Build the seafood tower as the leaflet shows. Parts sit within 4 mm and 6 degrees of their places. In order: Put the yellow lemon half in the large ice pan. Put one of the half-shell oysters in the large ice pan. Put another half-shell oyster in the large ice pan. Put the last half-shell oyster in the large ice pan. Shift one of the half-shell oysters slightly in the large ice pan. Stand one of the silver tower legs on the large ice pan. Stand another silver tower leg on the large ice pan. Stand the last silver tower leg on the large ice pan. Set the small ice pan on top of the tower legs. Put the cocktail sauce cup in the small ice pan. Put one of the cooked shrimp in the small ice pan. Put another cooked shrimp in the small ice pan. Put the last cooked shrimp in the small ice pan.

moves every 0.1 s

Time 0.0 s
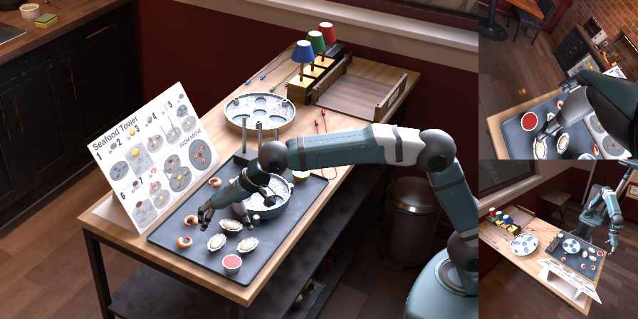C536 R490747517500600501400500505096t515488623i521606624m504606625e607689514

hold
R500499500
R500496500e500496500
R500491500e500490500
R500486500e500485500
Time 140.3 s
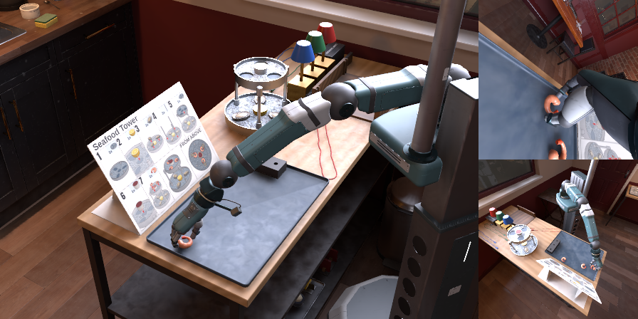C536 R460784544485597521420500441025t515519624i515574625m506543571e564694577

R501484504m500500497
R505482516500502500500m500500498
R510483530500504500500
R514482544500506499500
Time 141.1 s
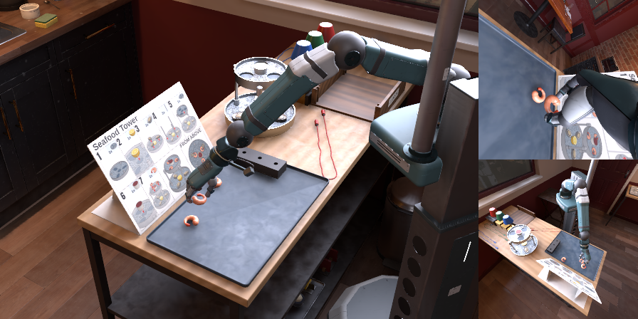C536 R470768575487597523412499453025t515519625i515573625m506543568e568663589

R518475560500509499500
R518475560501509499500
R518474561501509499500
R517474561500510499500
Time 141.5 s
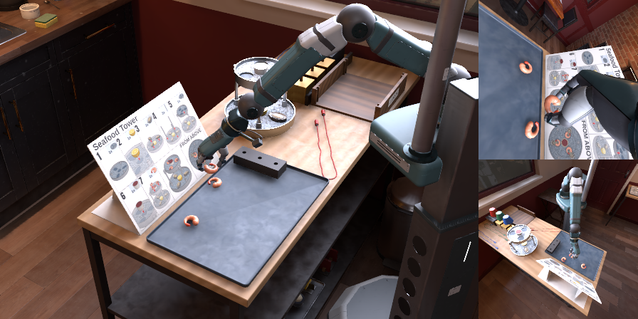C536 R477759596490597524407500464024t515519625i515573625m506543568e574649600

R517474561500510500500
R517475561500510500500
R518475561500510500500
R518475562500511499500
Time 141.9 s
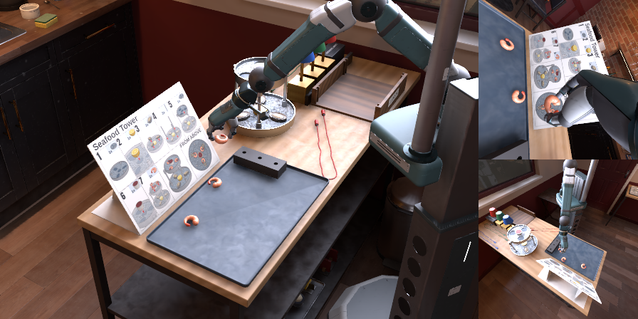C536 R486748622494597525402499480024t515519625i515573625m506543568e582639609

R518475562500511499500
R518476562500511499500
R519477562501511500500
R519478562501511500500
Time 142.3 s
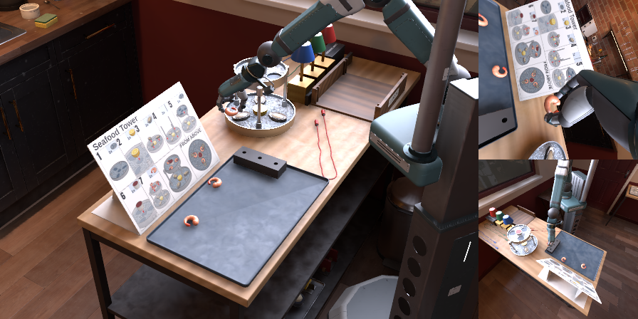C536 R494738647499597526400500495024t515519625i515573625m506543568e590633618

R519479562500511500500
R519480563500512500500
R519481563500512500500
R520483563500511499500
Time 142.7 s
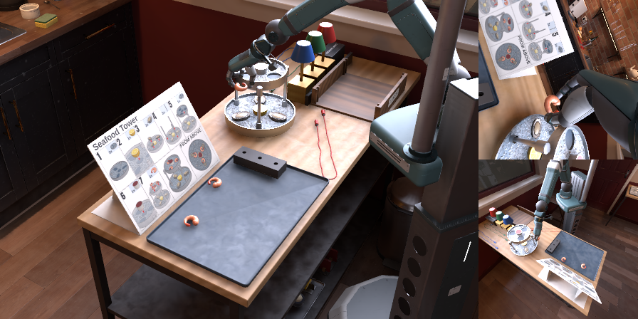C536 R501731668502597525401500510024t515519625i515573625m506543568e596630625

R520485564501511499500
R520487564501511500500
R520490564501511500500
R521494564500511500500
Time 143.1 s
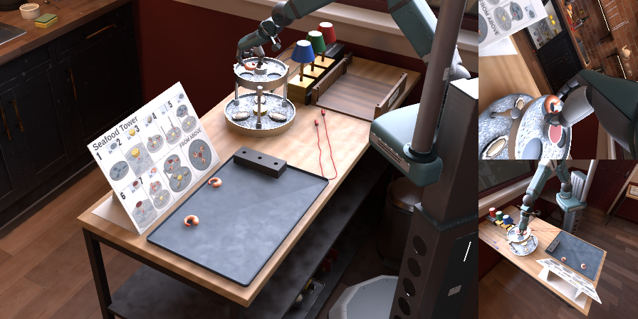C536 R511725697507597525404500527024t515519625i515573625m506543568e600631633

R520498564500511500500
R519504560501510500500
R517509553501508500500
R513510538501506500500
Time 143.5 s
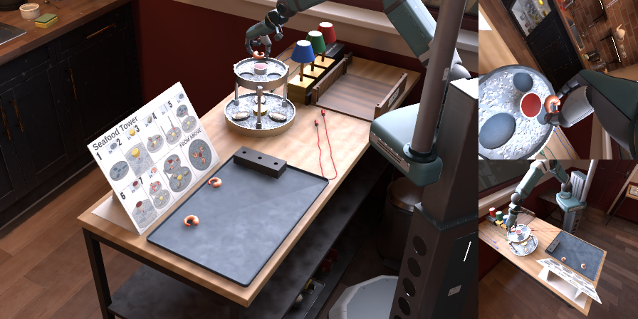C536 R519727719511597524408501540024t515519625i515573625m506543568e600637644

R509507524
R505504511501502500500
R502501504
hold
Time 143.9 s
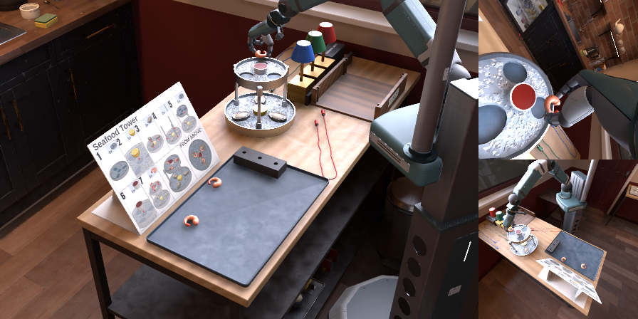C536 R520729723511597524409500542024t515519625i515573625m506543568e600639647

hold
hold
Rt499505499i501496500m500501499
R500499500500500500500
hold
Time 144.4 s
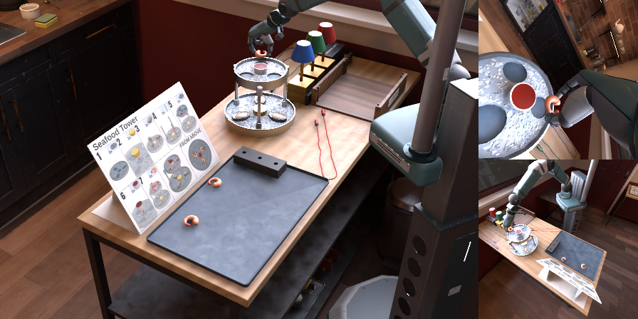C536 R520729723511596524409500542024t514520624i515574625m506544567e600639647

hold
hold
R500506500
R500511500
R500516500
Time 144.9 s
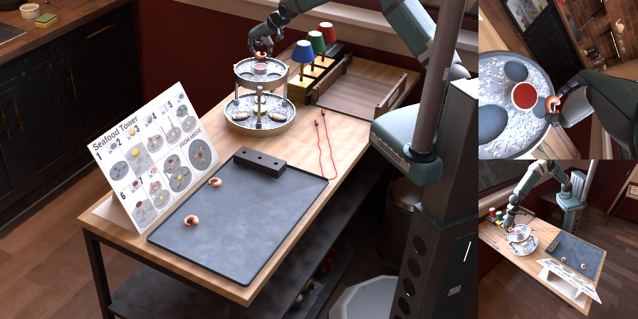C536 R520731723511596524409500542024t514520624i515574626m506544567e599640647

R500518500
R500516500
R500512500t501503500i501496500
Rt500501500i500499500
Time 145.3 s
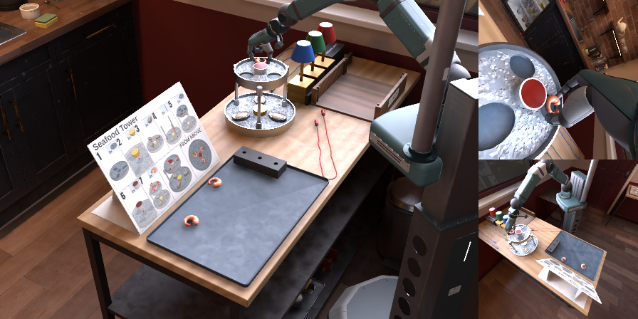C536 R520737723511597524409500542025t514520624i515574626m506544567e598642649

R500502499t500499500i500501500
Rt500497500i500504500
Rt500496500i500504500
hold
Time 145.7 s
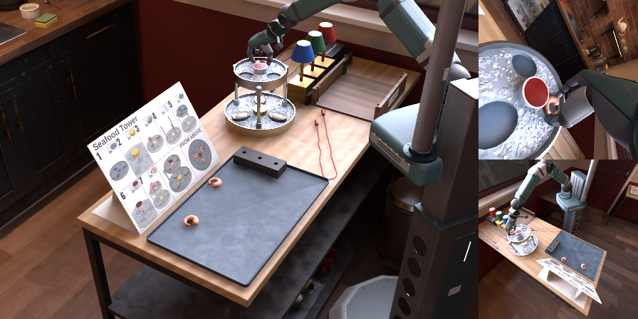C536 R520738723511597524409500542029t514517624i515577626m506544567e598643649

hold
hold
hold
Ri500501500m500500501
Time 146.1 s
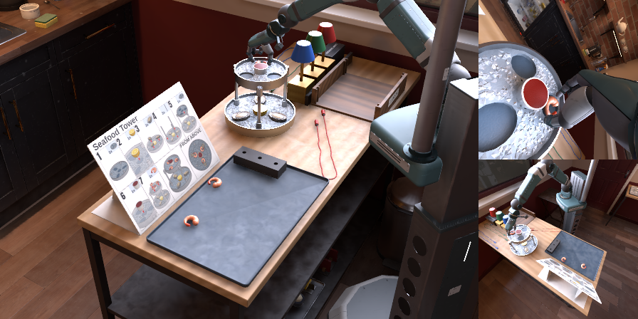C536 R520738723511597524409500542031t514515624i515578626m506544567e598643649

hold
Rm500500502
Rm500499503
R500498500t501500500m500499504
R500489500m500499504
R500479497499501501500t501498500i500502500m500500503
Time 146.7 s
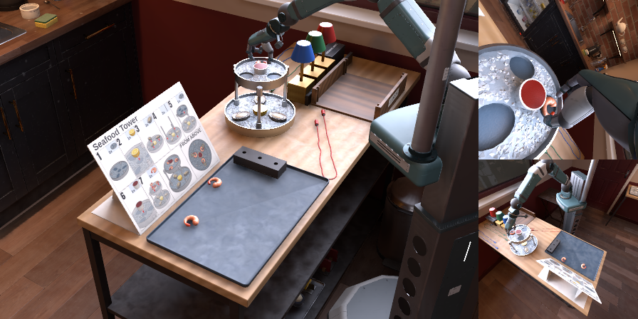C536 R520735723511597524409500542031t515515624i515579626m506543573e598642648

R496473486498502503500
R491472472497503505500
R486478456495503507500m500500501
R483486444494503508500
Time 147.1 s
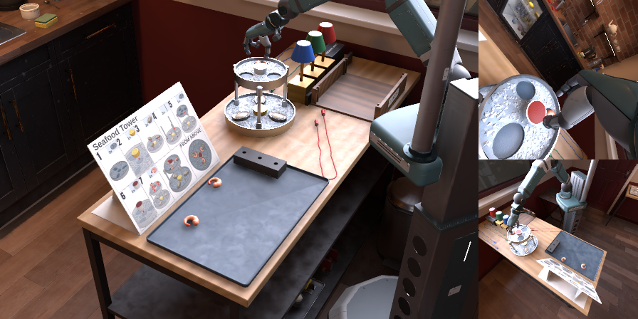C536 R516726713505598520411496545034t515513624i515581626m506543574e601635641

R481497438493502508500
R480505438493501508500
R479512439493501508500
R480517439492501508500
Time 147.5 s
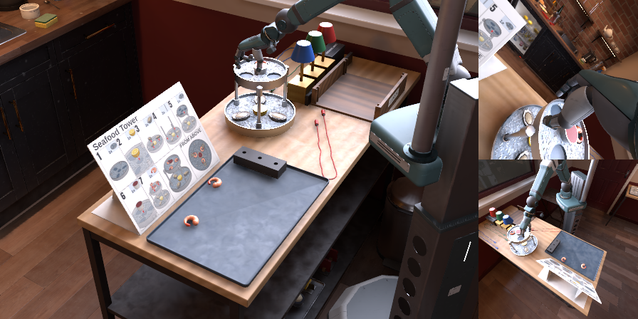C536 R508727688494599511413489548034t515513624i515581626m506543574e600630632

R480520439491501508500
R480522440491501508500
R480524440491501508500
R481526441490501507500
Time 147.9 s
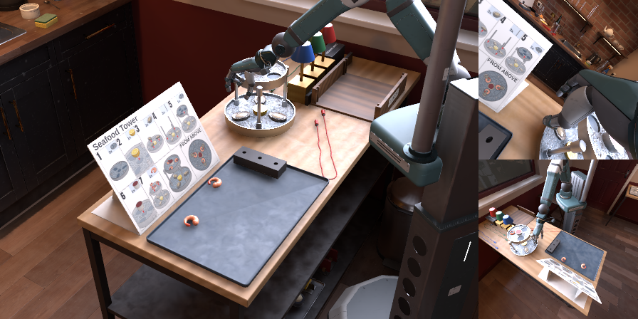C536 R498737661481598497415485551034t515513624i515581626m506543574e596631625

R481527441490501507500
R481526442490500507500
R481527442489500506500
R482528442489500506500
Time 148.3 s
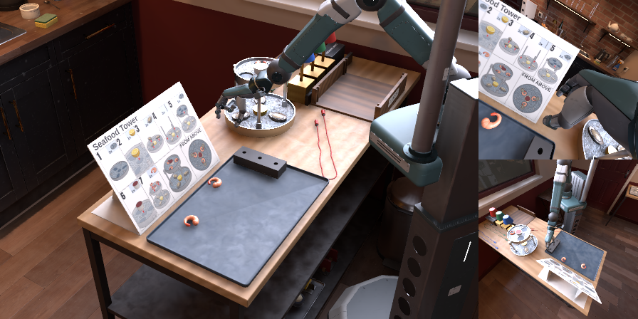C536 R489748637472595483417485554034t515513624i515581626m506543574e587636619

R481528442489500506500
R481527442488500506500
R481527442488500505500
R482527442488500504500
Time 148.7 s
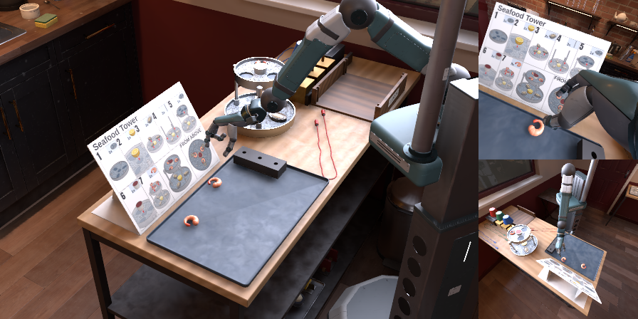C536 R481759614465588469418488556034t515513624i515581626m506543574e577645612

R481526442488500504500
R481525442487500504500
R481523441487500504500
R481521441487500503500
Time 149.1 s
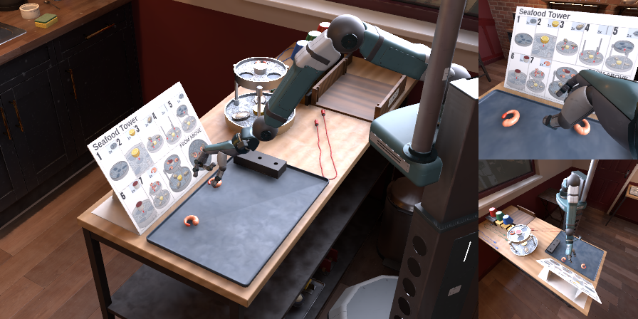C536 R473768593461581456419493558034t515513624i515581626m506543574e569657602

R482518444488500502500
R484514451489500502500
R488509464492500502500
R493504477495500501500
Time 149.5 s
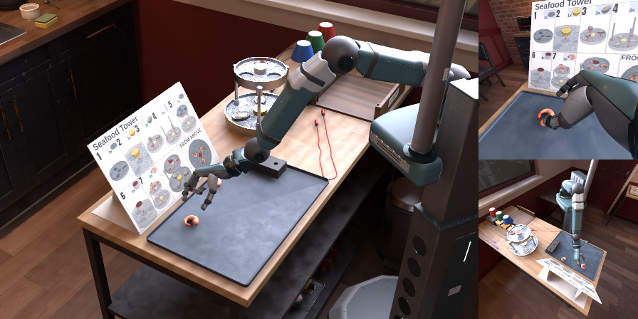C536 R466774571459572444419500558034t515513624i515581626m506543574e565668593

R497501489
hold
hold
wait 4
R500505499500500500500
